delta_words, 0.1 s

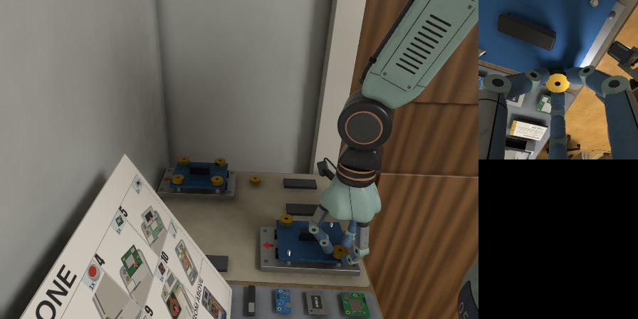R 190 466 495, 1 100 0, 98 -1 -18, 23, tips 0 -20 146, 16 10 146, -18 10 147. Base. Camera 519, 1 50 86, 100 -2 0

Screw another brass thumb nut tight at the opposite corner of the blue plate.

R up 1 ccw 11 open 6t500496500i504502500m497502500 B500500500
